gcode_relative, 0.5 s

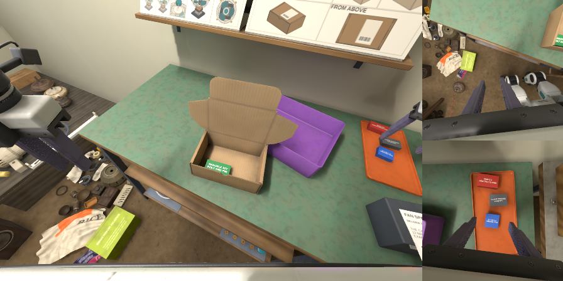R 478 -632 83, 16 -12 -98, -61 -79 0, 85. L 330 302 199, 0 0 -100, 0 -100 0, 39. Base. Head 0 52. Camera 145 0 515, 62 0 -78, 0 -100 0

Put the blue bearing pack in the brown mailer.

T1 G91 G1 X0.0 Y0.0 Z0.0 A-0.2 B0.0 C0.0 S77.8
